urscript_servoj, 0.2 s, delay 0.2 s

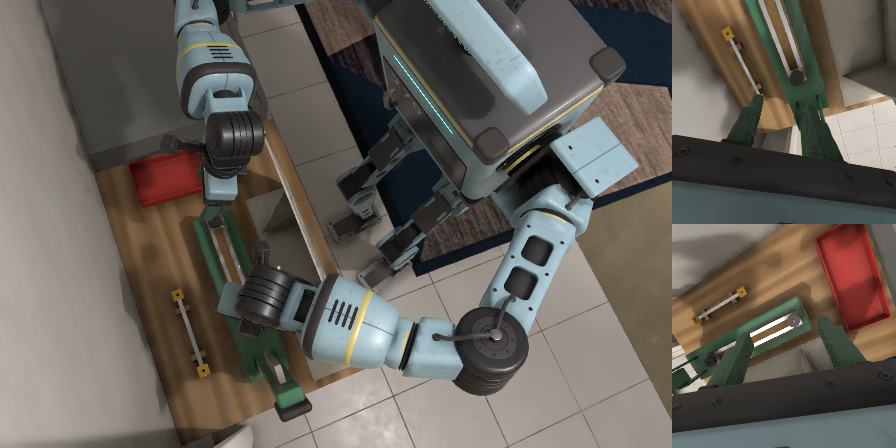R joints 105 24 -78 101 -109 100 100, 517 -88 248, 29 -7 -95, -44 -90 -7, 73. L joints 124 28 -108 85 -76 74 -83, 563 135 229, 9 -10 -99, -67 73 -13, 46. Torso joints 464. Base. Camera 637 288 1264, -27 -19 -94, -83 55 12
servoj([1.8385, 0.4230, -1.3617, 1.7713, -1.9040, 1.7486, 1.7474]) # right
rq_move(86) # right
servoj([2.1715, 0.4900, -1.8818, 1.4835, -1.3309, 1.2828, -1.4536]) # left
rq_move(149) # left
set_torso([0.464])
set_base([0.000, 0.000, 0.0000])

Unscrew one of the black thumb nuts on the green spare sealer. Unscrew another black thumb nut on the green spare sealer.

servoj([1.7821, 0.4023, -1.3708, 1.6720, -1.8374, 1.7338, 1.9464]) # right
rq_move(113) # right
servoj([2.0650, 0.4087, -1.9353, 1.4020, -1.3822, 1.3068, -1.6518]) # left
